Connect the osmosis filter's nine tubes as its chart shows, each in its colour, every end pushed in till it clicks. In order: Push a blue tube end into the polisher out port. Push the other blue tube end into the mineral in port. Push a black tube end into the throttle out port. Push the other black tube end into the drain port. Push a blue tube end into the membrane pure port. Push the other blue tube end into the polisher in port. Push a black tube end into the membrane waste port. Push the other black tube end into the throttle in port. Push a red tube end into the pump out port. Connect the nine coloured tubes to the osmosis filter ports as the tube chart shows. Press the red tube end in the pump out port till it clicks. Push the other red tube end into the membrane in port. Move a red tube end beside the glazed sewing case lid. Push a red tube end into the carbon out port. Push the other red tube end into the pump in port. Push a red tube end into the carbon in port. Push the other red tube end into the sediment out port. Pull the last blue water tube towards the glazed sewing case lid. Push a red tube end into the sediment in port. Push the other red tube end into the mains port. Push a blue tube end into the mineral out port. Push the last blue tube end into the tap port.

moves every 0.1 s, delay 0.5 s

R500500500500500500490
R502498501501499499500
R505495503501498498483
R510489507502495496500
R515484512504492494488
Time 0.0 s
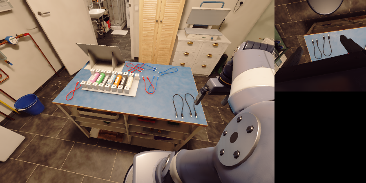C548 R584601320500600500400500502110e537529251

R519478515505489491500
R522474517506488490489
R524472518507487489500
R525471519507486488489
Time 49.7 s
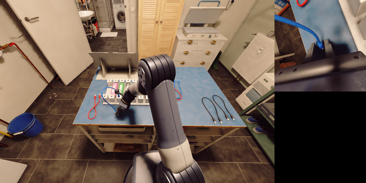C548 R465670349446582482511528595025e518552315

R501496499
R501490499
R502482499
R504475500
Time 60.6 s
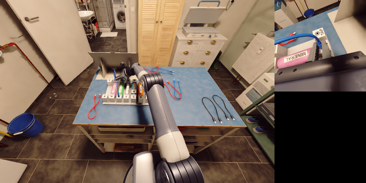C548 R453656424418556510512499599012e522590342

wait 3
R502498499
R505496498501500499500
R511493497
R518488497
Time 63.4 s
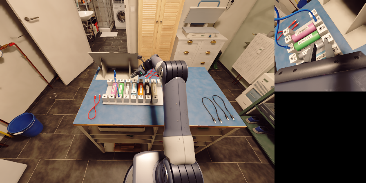C548 R494642417429570512528512595025e539568333

R554497478489509491500
R554499477488509491500
R554499475488509490500
R553500474489509490500
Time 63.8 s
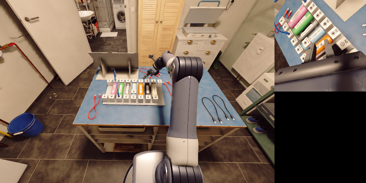C548 R518639409441580508543523587025e547560327

R553501473489509491500
R552501473489509491500
R552502473489509490500
R552503472489509490500
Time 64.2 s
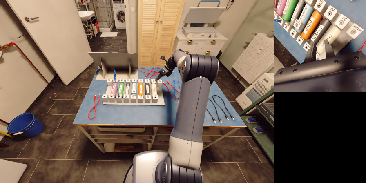C548 R542639400454589501559530575025e554556322

R551504472489510491500
R551505471489510491500
R551506470488509490500
R549506470489509490500
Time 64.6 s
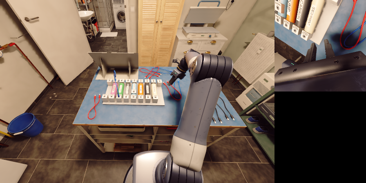C548 R565639389466594492573532561025e561554318

R549508470489509490500
R548509469489509491500
R548510468489509491500
R548511467489509490500
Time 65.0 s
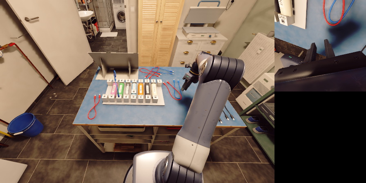C548 R587641377477595481585530544025e568554316

R546512468489509490500
R545514468489509491500
R543516468489509491500
R541518468489509491500
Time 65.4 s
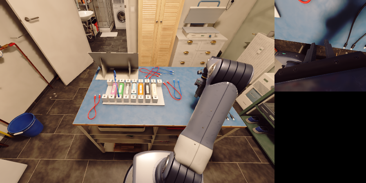C548 R608645364486594468593523527025e576557315

R537521472491508492500
R532525476492506493500
R524526482494504495500
R515523488496503496500
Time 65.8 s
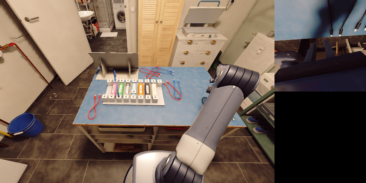C548 R629651350493589454599513511025e585563315

R508517492498502497500
R504511496
R501505498
R500501499500500500500
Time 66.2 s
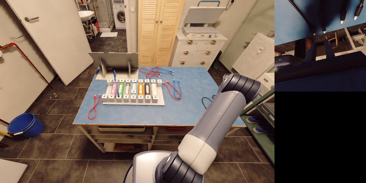C548 R644661339497582443600503498025e594572316

hold
R499499500
hold
hold
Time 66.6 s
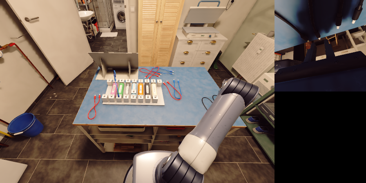C548 R648667336498581441600500496025e598578316

R498499499
R498499500
hold
R499500499
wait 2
